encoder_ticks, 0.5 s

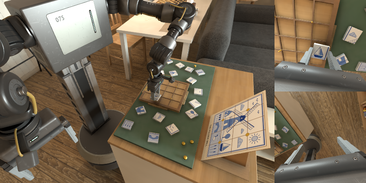R joints 131 43 -129 107 -72 25 148, 498 -358 353, 0 0 -100, 0 -100 0, 110. L joints 81 27 -112 114 -69 -18 5, 414 192 67, 0 0 -100, 18 -98 0, 49. Torso joints 760. Base. Camera 788 -327 724, -51 51 -70, 75 66 -7
3536,2536,577,3271,1223,2328,3735,110,2971,2359,770,3345,1266,1845,2106,49,760,0,0,2048

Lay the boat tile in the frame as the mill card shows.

3537,2536,577,3270,1223,2328,3735,110,2963,2372,773,3346,1267,1837,2152,39,760,0,0,2048
